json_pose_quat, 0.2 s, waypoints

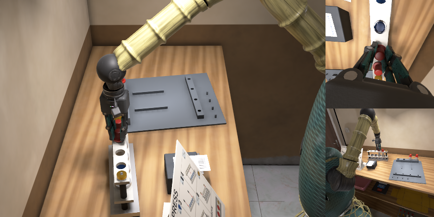R 757 140 187, -2 1 -100, 97 23 -1, 23. Base. Camera 200 1129 1088, 31 -75 -59, -93 -37 -2
{"arm": {"position": [0.757, 0.140, 0.187], "rotation": [0.010, -0.621, -0.784, 0.001], "gripper": 0.023}, "base": [0.000, 0.000, 0.000]}

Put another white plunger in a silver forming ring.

{"arm": {"position": [0.757, 0.140, 0.177], "rotation": [0.009, -0.621, -0.784, 0.001], "gripper": 0.000}}
